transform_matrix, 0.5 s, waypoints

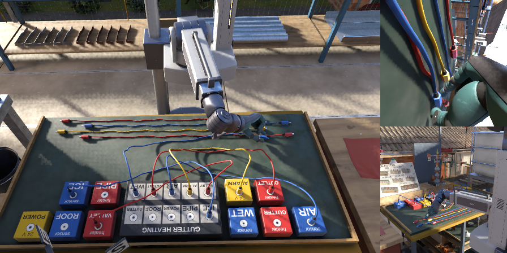R 521 249 34, 35 72 -60, -91 41 -4, 7, tips 15 29 122, 15 66 123, 6 36 87, -9 31 79, -18 32 70. Base. Camera 1138 -63 849, -64 4 -77, 6 100 0
matrix: -0.224 -0.910 0.349 0.521 -0.561 0.413 0.717 0.249 -0.797 -0.035 -0.603 0.034; gripper: 0.007; thumb: 0.015 0.029 0.122; index: 0.015 0.066 0.123; middle: 0.006 0.036 0.087; ring: -0.009 0.031 0.079; little: -0.018 0.032 0.070
base: 0.000 0.000 0.000

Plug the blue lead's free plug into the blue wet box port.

matrix: -0.223 -0.910 0.349 0.520 -0.563 0.413 0.716 0.248 -0.796 -0.037 -0.605 0.027; gripper: 0.008; middle: 0.006 0.037 0.087; ring: -0.009 0.031 0.077
